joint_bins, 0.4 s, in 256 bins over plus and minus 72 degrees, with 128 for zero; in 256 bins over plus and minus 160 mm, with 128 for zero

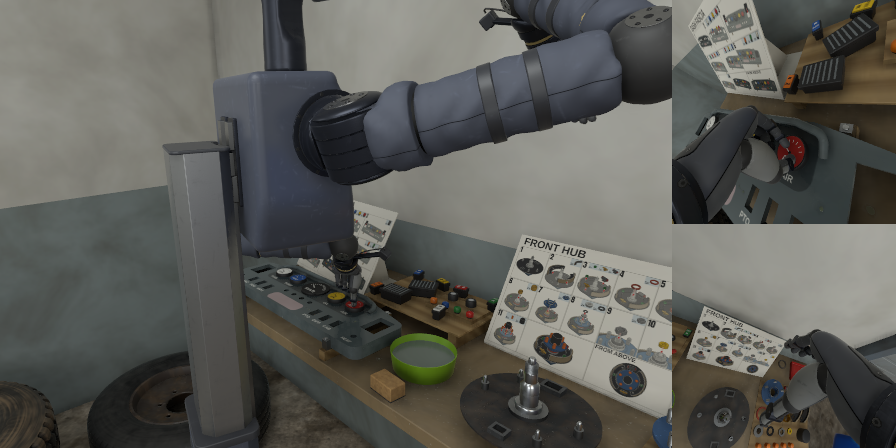R joints 110 47 -75 115 81 -97 66, 490 -166 1439, 0 0 -100, 100 0 0, 96, tips 15 -12 123, 21 106 124, 4 106 125, -13 107 122, -28 104 102. L joints -21 29 -23 121 -21 -91 92, 313 298 935, 0 0 -100, -51 -86 0, 3, tips 16 -33 122, 17 -59 123, 6 -43 73, -10 -40 65, -21 -39 58. Torso joints 933. Base. Camera -215 -794 1492, 39 88 -27, 91 -41 -3

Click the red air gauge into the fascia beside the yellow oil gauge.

128 127 128 127 128 128 128 255 128 128 128 128 128 128 128 128 128 128 128 128 128 128 128 128 128 128 125 128 131 129 61 128 132 128 127 123 128 128 128 128 128 128 128 128 128 128 128 128 128 128
